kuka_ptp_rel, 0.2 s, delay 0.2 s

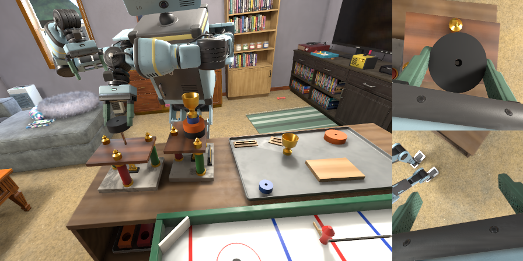R joints 97 61 -37 129 109 -111 8, 362 -266 1140, 12 23 -97, 88 -47 0, 110. L joints 115 4 -89 85 60 -89 -94, 574 -42 1025, 53 4 -85, 9 -100 0, 71. Torso joints 442. Base. Camera 1039 363 1301, -82 -25 -52, -23 97 -10

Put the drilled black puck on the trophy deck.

L: GRIP(69.4)
